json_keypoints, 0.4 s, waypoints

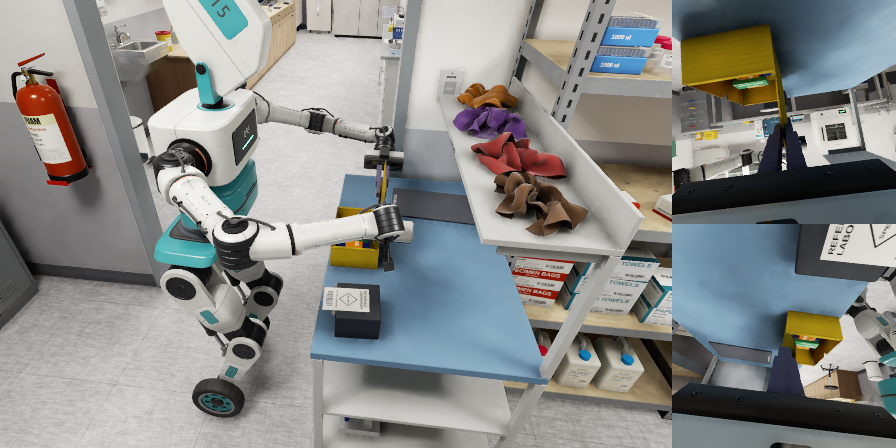R 552 -167 970, -1 71 -71, -100 -1 0, 0. L 544 48 985, 0 -95 -32, 100 0 0, 7. Base. Camera 521 -1021 1621, -9 81 -58, 99 12 2
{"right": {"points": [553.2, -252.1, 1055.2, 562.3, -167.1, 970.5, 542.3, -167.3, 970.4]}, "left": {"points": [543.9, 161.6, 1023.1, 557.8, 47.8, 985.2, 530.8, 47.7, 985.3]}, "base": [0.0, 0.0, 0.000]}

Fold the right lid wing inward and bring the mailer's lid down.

{"right": {"points": [519.4, -217.0, 1055.2, 527.9, -131.7, 970.7, 507.9, -132.0, 970.7]}, "left": {"points": [542.9, 161.5, 1023.2, 555.1, 47.8, 985.6, 535.1, 47.4, 985.7]}}
